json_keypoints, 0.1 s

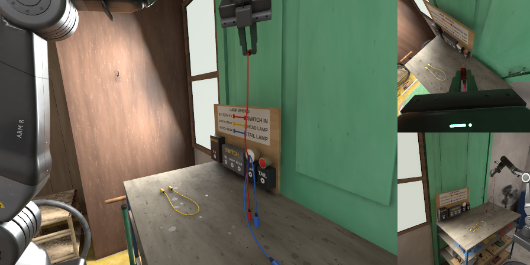R 647 33 545, 39 47 -79, 78 -63 1, 12. Base. Camera 328 -471 450, 31 93 -20, 94 -33 -7
{"arm": {"points": [600.2, -24.3, 639.4, 634.3, 42.7, 544.5, 659.5, 22.4, 544.7]}, "base": [0.0, 0.0, 0.000]}

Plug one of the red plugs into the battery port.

{"arm": {"points": [600.2, -24.3, 639.5, 639.1, 38.8, 544.6, 654.7, 26.2, 544.8]}, "base": [-0.1, 0.0, 0.000]}
